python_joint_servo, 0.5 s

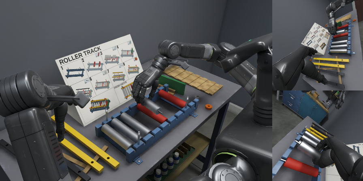R joints 113 29 -80 97 113 -61 -18, 484 36 137, 1 13 -99, 8 99 13, 28, tips 15 24 124, 21 68 126, 4 68 125, -13 67 122, -27 64 109. L joints 123 75 -62 86 119 -96 -24, 448 393 283, 11 -13 -99, -63 76 -17, 96, tips 15 12 123, 21 -106 124, 4 -106 125, -13 -107 122, -28 -104 102. Torso joints 144. Base. Camera 1 607 693, 57 -60 -56, -72 -70 2
right.servo_j([1.968, 0.505, -1.394, 1.687, 1.970, -1.059, -0.306])
right.gripper.move(0.028)
right.move_thumb(0.015, 0.024, 0.124)
right.move_index(0.021, 0.068, 0.126)
right.move_middle(0.004, 0.068, 0.125)
right.move_ring(-0.013, 0.067, 0.122)
right.move_little(-0.027, 0.064, 0.109)
left.servo_j([2.155, 1.302, -1.085, 1.495, 2.075, -1.682, -0.416])
left.gripper.move(0.096)
left.move_thumb(0.015, 0.012, 0.123)
left.move_index(0.021, -0.106, 0.124)
left.move_middle(0.004, -0.106, 0.125)
left.move_ring(-0.013, -0.107, 0.122)
left.move_little(-0.028, -0.104, 0.102)
torso.move(0.144)
base.move(0.000, 0.000, 0.000)

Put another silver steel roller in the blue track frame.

right.servo_j([1.881, 0.480, -1.414, 1.697, 1.939, -1.025, -0.384])
right.gripper.move(0.014)
right.move_thumb(0.016, 0.047, 0.118)
right.move_index(0.020, 0.054, 0.122)
right.move_middle(0.004, 0.063, 0.123)
right.move_ring(-0.013, 0.063, 0.121)
right.move_little(-0.028, 0.064, 0.109)
left.servo_j([2.156, 1.303, -1.084, 1.497, 2.076, -1.683, -0.415])
